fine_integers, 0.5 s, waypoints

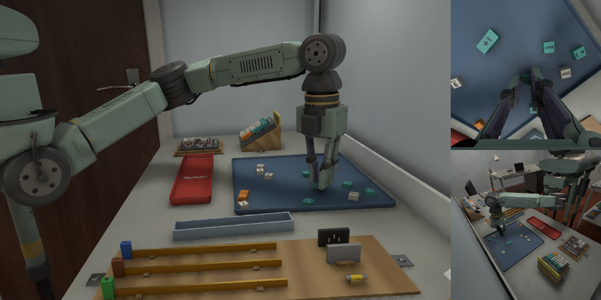R 785 15 36, 1 1 -100, 64 -77 0, 16. Base. Camera 561 -579 288, 5 96 -29, 100 -7 -6
78523,1538,3607,-29534,-10634,-162,1596,0,0,0

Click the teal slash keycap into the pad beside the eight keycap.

75016,6014,6744,-30796,-6188,-78,45,11,5,-1
